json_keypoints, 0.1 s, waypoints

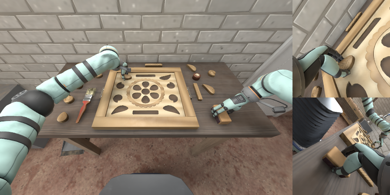R 424 -347 22, 0 0 -100, -8 100 0, 43, tips 13 14 105, 17 72 107, 3 67 106. L 671 123 36, 0 0 -100, -99 15 0, 30, tips 13 -16 104, 17 -57 105, 3 -59 105. Base. Head 0 40. Camera 183 -1 452, 62 0 -79, 0 -100 0
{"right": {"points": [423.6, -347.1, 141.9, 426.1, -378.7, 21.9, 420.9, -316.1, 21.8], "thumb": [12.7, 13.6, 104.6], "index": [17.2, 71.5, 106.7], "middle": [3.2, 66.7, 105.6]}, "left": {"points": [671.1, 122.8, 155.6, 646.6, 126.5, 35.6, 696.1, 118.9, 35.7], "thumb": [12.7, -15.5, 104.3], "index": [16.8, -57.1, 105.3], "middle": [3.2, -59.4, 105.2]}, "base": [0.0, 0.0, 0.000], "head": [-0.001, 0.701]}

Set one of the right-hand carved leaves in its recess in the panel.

{"right": {"points": [423.5, -347.2, 142.8, 425.6, -371.2, 22.9, 421.4, -323.5, 22.8], "thumb": [12.1, 25.7, 102.6], "index": [17.2, 70.7, 106.6], "middle": [3.8, 53.1, 102.3]}, "left": {"points": [670.8, 122.7, 153.2, 653.3, 125.3, 33.2, 688.6, 120.0, 33.3], "thumb": [13.0, -29.5, 101.4], "index": [17.5, -47.7, 102.7], "middle": [3.7, -54.1, 103.2]}, "base": [0.6, 0.3, 0.000], "head": [0.003, 0.700]}
